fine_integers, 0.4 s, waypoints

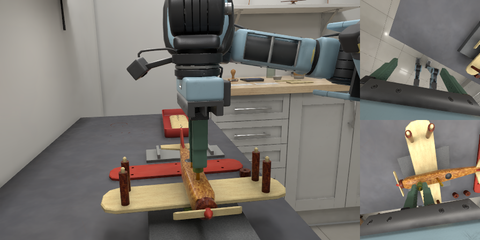R 544 -116 137, 1 0 -100, -24 -97 0, 15. L 444 169 202, 0 0 -100, 0 -100 0, 110. Base. Camera 713 254 288, -35 -91 -22, -93 36 -3
54391,-11638,13724,31171,-3828,90,1497,44438,16924,20250,31404,17,17,11000,0,0,0

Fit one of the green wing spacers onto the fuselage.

54393,-11640,12264,31183,-3830,77,950,44455,16917,20241,31406,17,13,11000,-1,2,0
